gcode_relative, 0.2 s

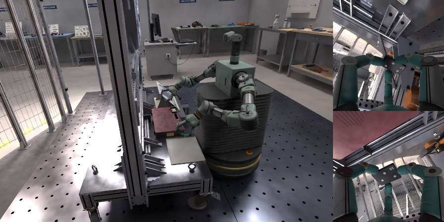R 523 -249 606, 76 0 -65, 55 52 65, 45, tips 0 -32 132, 26 14 132, -26 14 132. L 522 294 605, 77 0 -64, -53 56 -64, 31, tips 0 25 132, 18 -11 131, -21 -13 133. Base. Camera 778 1368 1306, -15 -88 -44, -98 19 -4

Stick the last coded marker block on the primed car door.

T1 G91 G1 X-0.1 Y-0.3 Z0.0 A0.1 B0.0 C0.0 S29.4
T2 G91 G1 X-0.1 Y-0.3 Z0.3 A0.0 B0.0 C0.0 S16.2
M100 (base) -4.7 -59.6 -1.2
